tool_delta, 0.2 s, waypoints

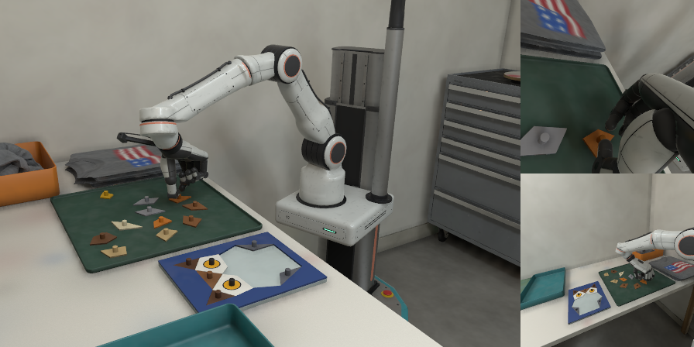R -222 555 1326, 2 100 5, 28 -5 96, 6, tips 24 47 154, 25 87 157, 9 62 105, -14 57 94, -30 56 84. Base. Camera 575, 0 35 94, 100 -1 0

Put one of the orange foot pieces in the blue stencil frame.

R500499508500500500499t500502500i500499500m500500500r500500500l500500500
